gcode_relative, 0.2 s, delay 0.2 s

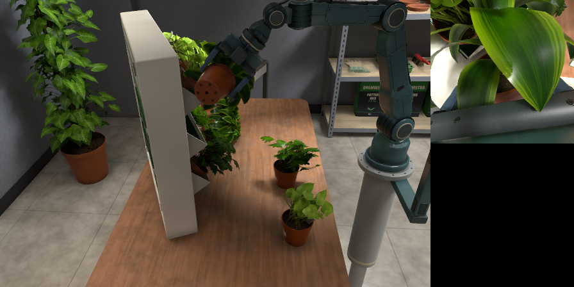R 546 160 517, 67 9 -74, -74 20 -64, 95. Camera 428 1042 878, 13 -84 -53, -99 -12 -5

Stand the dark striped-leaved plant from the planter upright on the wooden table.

G91 G1 X0.0 Y2.3 Z-0.9 A0.0 B0.0 C0.0 S87.2
